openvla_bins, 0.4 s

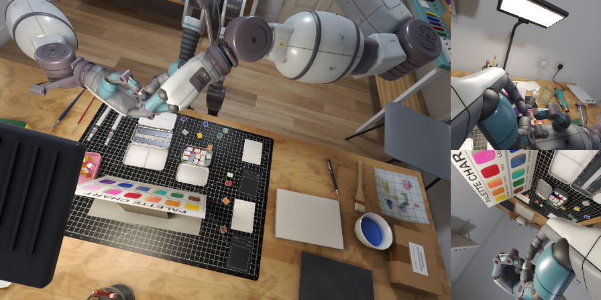R -174 -128 486, 83 -3 -56, 46 59 66, 9, tips 23 37 133, 26 78 136, 9 54 83. L -179 -119 491, -85 9 52, 21 -85 49, 1, tips 24 -41 133, 27 -70 136, 9 -55 79. Base. Camera 654, 17 -46 -87

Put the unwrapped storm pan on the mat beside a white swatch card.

113 124 139 128 128 128 20 129 128 128 128 128 128 128 128 133 159 138 139 114 153 131 0 128 128 128 128 128 128 128 128 128 128 128 128
